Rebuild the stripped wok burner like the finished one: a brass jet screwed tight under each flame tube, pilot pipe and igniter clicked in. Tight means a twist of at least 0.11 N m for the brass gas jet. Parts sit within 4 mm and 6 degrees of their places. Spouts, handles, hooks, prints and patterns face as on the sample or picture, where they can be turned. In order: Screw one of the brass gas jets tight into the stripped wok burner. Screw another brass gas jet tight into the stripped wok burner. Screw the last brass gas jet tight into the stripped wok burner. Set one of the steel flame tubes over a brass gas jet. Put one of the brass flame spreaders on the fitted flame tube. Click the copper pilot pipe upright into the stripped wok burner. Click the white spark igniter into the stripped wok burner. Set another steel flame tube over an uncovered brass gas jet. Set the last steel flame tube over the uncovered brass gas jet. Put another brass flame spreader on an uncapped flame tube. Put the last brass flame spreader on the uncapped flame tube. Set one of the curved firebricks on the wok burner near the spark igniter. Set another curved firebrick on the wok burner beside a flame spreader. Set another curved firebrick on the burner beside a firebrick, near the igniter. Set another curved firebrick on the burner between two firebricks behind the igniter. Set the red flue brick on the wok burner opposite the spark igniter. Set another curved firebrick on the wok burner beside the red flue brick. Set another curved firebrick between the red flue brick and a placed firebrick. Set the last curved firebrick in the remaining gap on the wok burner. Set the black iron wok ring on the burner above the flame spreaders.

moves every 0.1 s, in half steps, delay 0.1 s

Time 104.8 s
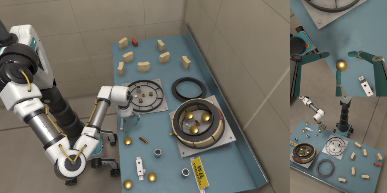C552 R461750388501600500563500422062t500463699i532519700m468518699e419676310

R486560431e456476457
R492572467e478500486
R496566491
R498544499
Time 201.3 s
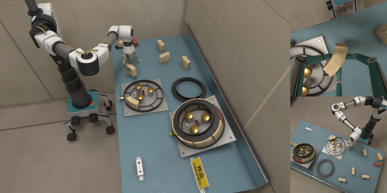C552 R463743509500600500557500582036t500473699i519512699m480513698e418660429

R568506434500410500500e489496487
R556510447498416499500e496504495
R539516463499432497500e496506495
R522518479499454497500i478478489m520482491
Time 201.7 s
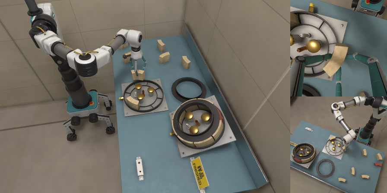C552 R477745496499600501501499600036t500473699i519512699m480512698e417660427

R511516490498476499500
R504508498
hold
Ri478477489m519481491
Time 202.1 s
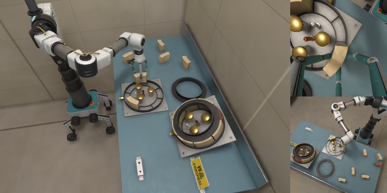C552 R479748494500600500486500599036t500473699i519512699m480512698e417660428

hold
hold
R497506505499502502500
R496518507499504502500
R496530507499504502500i479477489m518481492
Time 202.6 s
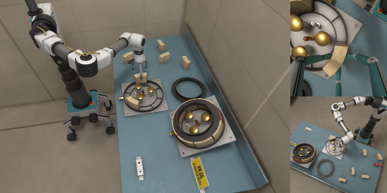C552 R479750494499600500487500599036t500472699i519511699m480511698e418661428

R498536503
R499532502
R497526501
R498514503
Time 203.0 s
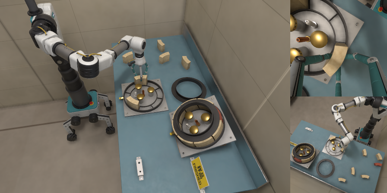C552 R479755494499600499488500599036t500472699i519511699m480511698e418663429

hold
Rt500527492i480477490m517482492
R497500501
hold
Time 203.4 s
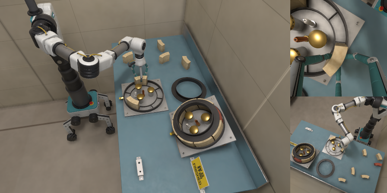C552 R479757494499600500488500599036t500472699i519511699m479511698e418664429

hold
Rt500514497i490488496m508490497
R497498501t500499500i500500501m500500501
Ri501500500m499500500
R497498501t500499500i501501500m499501500
Rt500499499i502501499m498501499
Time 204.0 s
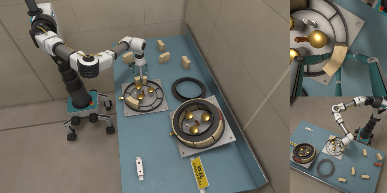C552 R479757494499600499488500599041t500470699i521512699m478512699e418664429

Rt500498500i502501500m498501500
Rt500494500i508504500m494504500
Rm494504501
Rt500497500
R499488502t500501500
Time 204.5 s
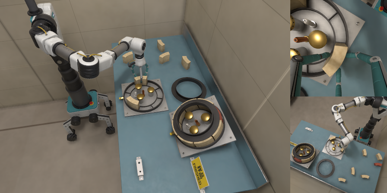C552 R479757494499600499488500599053t500464699i527516699m473516699e418664429

R497474501i501501500m499501500
R497446505
R494412510e501464498
R483408539500492500500t500494500i506503500m494503500e510462511
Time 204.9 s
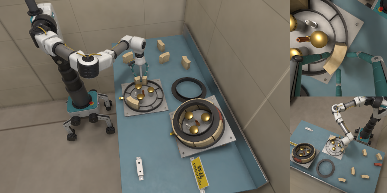C552 R479752495499600500488500599056t500465699i529517699m471517699e418661429

R464434586500482500500t500493500i507504500m493504500e523474531
R447470625500474500500e538490553
R439490646500470500500e546500570
R436496651500468500500e549502581
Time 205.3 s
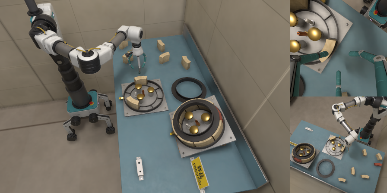C552 R474742506499600500480500598069t500459699i536520699m464521699e421658433

R433498651500468500500e547504585
R433498651503468499500e543504590
R436498651503468499500e541504598
R437496649503468499500e539504608
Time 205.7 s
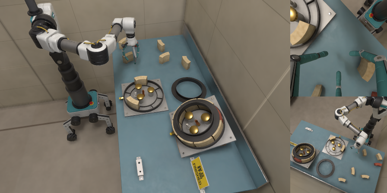C552 R464741532499600499462501592071t500458699i536521699m464521699e430658448

R437498649501468498500e534506612
R444512630501472498500e526514603
R457538598501478498500e516526578
R472556558
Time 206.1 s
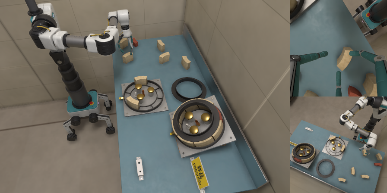C552 R454742557500600500445500583071t500458699i536521699m464521699e436659468

R486558527502494501500
R495542509
hold
R499506502
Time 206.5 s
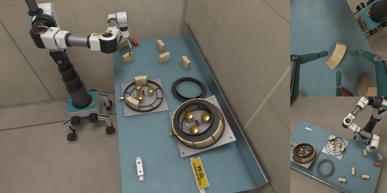C552 R451752565500600500440500580071t500458699i536521699m464521699e437665475

hold
hold
hold
R497510501
R497524501498500499500t500502500i498499500m502499500
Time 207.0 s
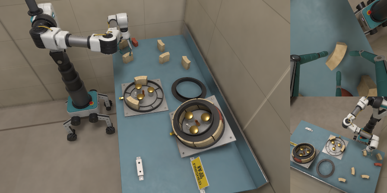C552 R451752565500600500440500580071t500458699i536521699m464521699e437665475

R497534501t500504500i496498500m504498500
R497534501t500504500
R497524501t500504500i496498500m504498500
R496514502t500504500i496498500m504497500
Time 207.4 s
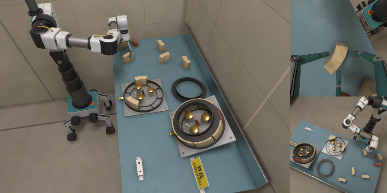C552 R451758565500600500440500580063t500462699i533519699m467519699e437668476

R496506502501502498500t500504500i496498500m504497500
Rt500504500i496498500m504498500
Rt500504500i496498500m504498500
Rt500504500i496497500m504498500
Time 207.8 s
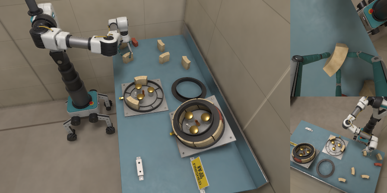C552 R450759565501600500441500581053t500467699i528517699m472516699e437669476

Rt500504500i496497500m504498500
Rt500504500i496497500m504498500
Rt500504500i496498500m504498500
Rt500499500i496498500m504497500
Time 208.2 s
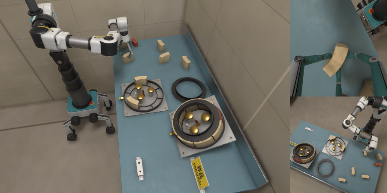C552 R450759565501600500441500581043t500472699i524514699m476514699e437669476

Rt500503499i496497499m504497499
R499498502t500512497i485491495m515491495
Rt500522494i476486491m525486491
Rt500525492i473484489m528483489
R499498502i475483490m525483490
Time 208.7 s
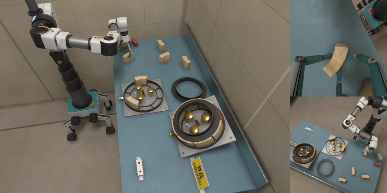C552 R451760565501600500441500581036t500474698i519513698m481514699e437669476

Rt500523493i476482490m524482490
Rm523481490
Rt500522494
hold
hold
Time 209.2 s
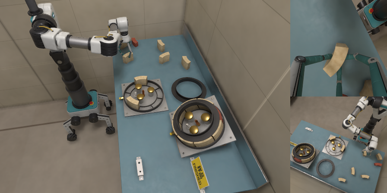C552 R451760565501600500441500581036t500474698i519513698m481513699e437669476

R497484501500498500500i477481490m523481490
R497466501
R498432499
R498404496498498499500e502444489
R500380477498496499500i478480490m522480490e498430468
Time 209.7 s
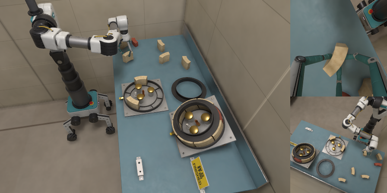C552 R451753564501600500440500580036t500473699i519512698m481513699e437664474

R503374453499494502500e492428448
R506398414499490502500e482448411
R509430381499486502500e470468388
R510466361500484500500e459486372
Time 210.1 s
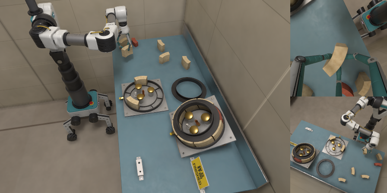C552 R452734555501600500437500577036t500473699i519512698m481512699e435654461

R513482353500486500500e447494364
R514494351500486500500t500523493i479480490m521480490e440500372
R514496351497486501500e432502374
R513498353497486501500e427504382
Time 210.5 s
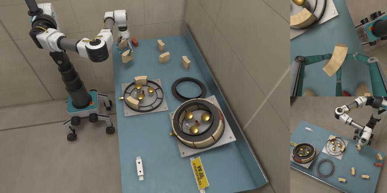C552 R454731532500600501431500572036t500473699i519511698m481512699e428653444

R511498352497486501500e421506391
R511498352498488499500e413506393
R513498353498488499500e413508405
R511504364498488499500i480481491m520480491e418508419
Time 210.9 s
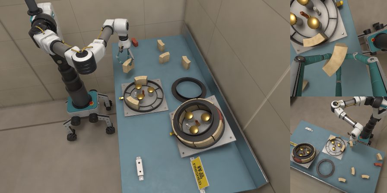C552 R456732506500600501425500566036t500472699i520511698m481511698e414654424

R510512380499488502500
R506522417
R502524450498494499500
R500516481
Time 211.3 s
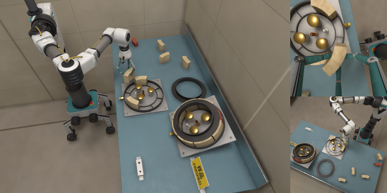C552 R458735483499600501421499561036t500472699i520510698m480511699e401656412

hold
Rt500525493i481481491m519481491
hold
hold
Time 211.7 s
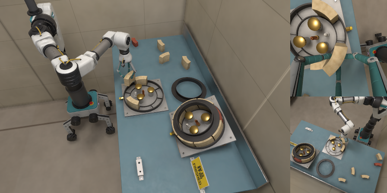C552 R459737481500600500420500560036t500472699i520510698m480511698e400657411

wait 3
R496494502i482480491m518480491
hold
hold
R494504506498502499500
R493514507498504496500
R493532507
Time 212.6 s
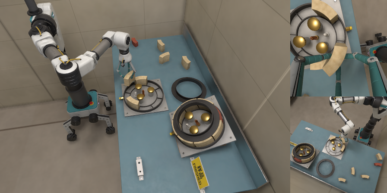C552 R458737482501600500420501560036t500471699i520510698m480511698e400657411

R495546504
R496558502
R496562502t500525492i483480492m517480492
R498560503
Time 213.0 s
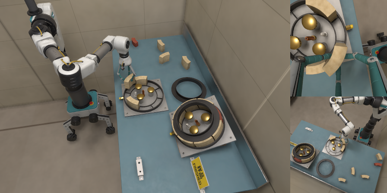C552 R458747482502600499421502561036t500471699i520510698m480510698e401661412

R499554502
R498542503e502508501
R497528501
R499512502
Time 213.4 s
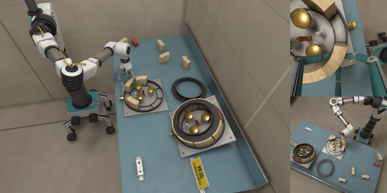C552 R458756482502600499421502561036t500471699i520509698m480510698e402663413

R497504501i484481492m516481492
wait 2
Rt500514497i492490497m508490497
R496496502t500501500i500501500m500501500
Rt500499500i501501500m499501500
Rt500499500i501501500m499501500
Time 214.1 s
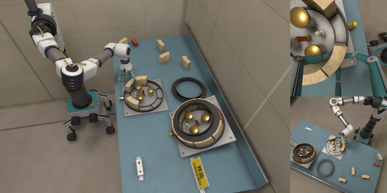C552 R458757482502600499421502561038t500469699i521509699m480510699e402663413

Rt500499500i502500500m498500500
Rt500498500i502501500m498501500
Rt500495500i507505500m492504500
Rt500494500i507505500m493505500
Rt500497500i505505500
